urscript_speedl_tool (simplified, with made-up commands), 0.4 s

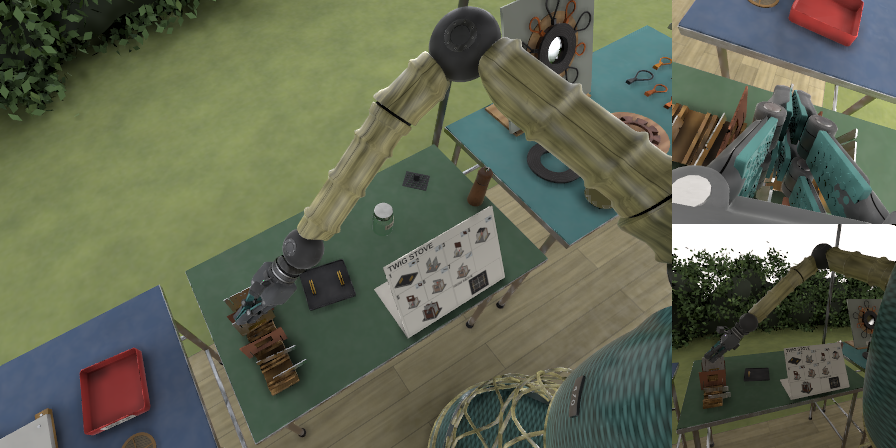R -269 886 309, -64 66 -39, -52 0 85, 1. Base. Camera 1042, -6 85 53, 100 7 0

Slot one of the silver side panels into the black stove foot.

speedl(in_tool([-0.015, 0.011, -0.087, 0.50, 0.00, -0.44]), a=5)
rq_move(255)
set_base([0.000, 0.000, 0.000])
